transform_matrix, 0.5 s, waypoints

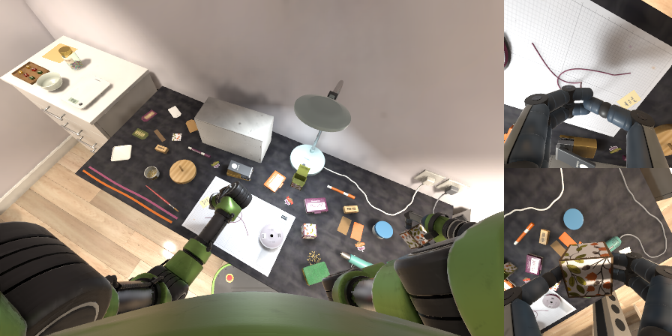R 244 -526 267, 2 -3 -100, -89 -46 0, 50, tips 0 -34 133, 12 34 134, -12 34 134. L 382 116 83, 0 0 -100, 19 98 0, 0, tips 0 3 128, 12 -2 130, -12 -2 130. Base. Head 0 62. Camera 96 -1 1015, 47 0 -88, 0 -100 0
right matrix: 0.459 -0.888 0.021 0.244 -0.888 -0.459 -0.031 -0.526 0.038 -0.004 -0.999 0.267; gripper: 0.050; thumb: 0.000 -0.034 0.133; index: 0.012 0.034 0.134; middle: -0.012 0.034 0.134
left matrix: -0.982 0.188 0.004 0.382 0.188 0.982 0.003 0.116 -0.004 0.004 -1.000 0.083; gripper: 0.000; thumb: 0.000 0.003 0.128; index: 0.012 -0.002 0.130; middle: -0.012 -0.002 0.130
base: 0.000 0.000 0.000
head: -0.001 1.081

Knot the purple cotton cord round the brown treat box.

right gripper: 0.035; thumb: 0.000 -0.031 0.132; index: 0.012 0.030 0.134; middle: -0.012 0.030 0.133
left matrix: -0.929 -0.348 -0.122 0.343 -0.369 0.891 0.264 0.147 0.017 0.291 -0.957 0.019; thumb: 0.000 -0.005 0.122; index: 0.012 0.005 0.125; middle: -0.012 0.005 0.126
